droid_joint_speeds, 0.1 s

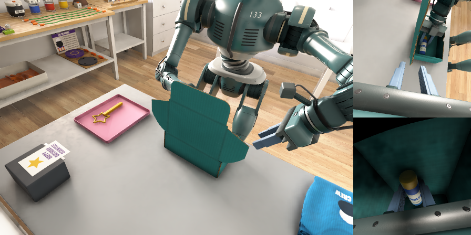R joints 41 2 -44 81 43 -83 142, 501 75 22, 14 47 -87, -99 11 -10, 29. L joints 86 39 -69 55 111 -96 -76, 579 238 229, -6 -57 -82, -99 11 0, 31. Torso joints 312. Base. Camera 1028 227 600, -69 -35 -63, -49 87 6

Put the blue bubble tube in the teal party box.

[0.00, 0.00, 0.00, 0.00, 0.00, 0.00, 0.00, 0.64, 0.00, 0.00, 0.00, -0.01, 0.00, 0.00, 0.00, 0.72, 0.000, 0.000, 0.000, 0.00]
